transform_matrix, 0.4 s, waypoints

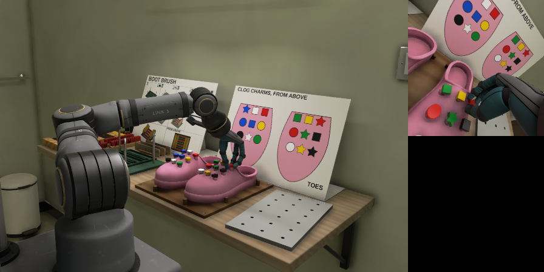R 546 101 89, 0 0 -100, 96 -27 0, 7, tips 13 28 104, 21 48 105, 5 48 104. Base. Camera -238 -530 420, 71 67 -24, 69 -72 3
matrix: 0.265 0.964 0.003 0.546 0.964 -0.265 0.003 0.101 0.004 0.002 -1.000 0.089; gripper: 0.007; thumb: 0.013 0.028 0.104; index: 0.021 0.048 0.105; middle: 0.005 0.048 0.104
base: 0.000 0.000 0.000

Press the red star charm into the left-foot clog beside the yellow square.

matrix: 0.261 0.965 -0.004 0.545 0.965 -0.261 0.001 0.101 0.000 -0.004 -1.000 0.109; gripper: 0.013; thumb: 0.013 0.024 0.104; index: 0.021 0.051 0.105; middle: 0.005 0.052 0.104
